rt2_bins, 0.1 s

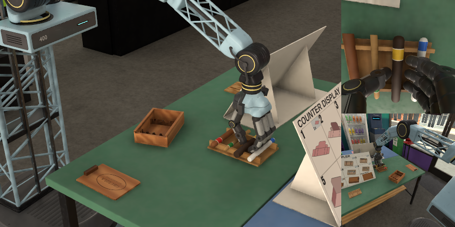R 957 51 39, 1 0 -100, 100 -7 1, 25, tips 0 -25 176, 30 23 178, 0 23 178, -30 23 178. Base. Camera 1597 -1250 893, -52 72 -46, 82 57 -4

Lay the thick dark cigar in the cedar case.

0 128 128 128 128 128 128 225 128 130 129 128 126 128 128 126 129 128 125 129 128 128 128
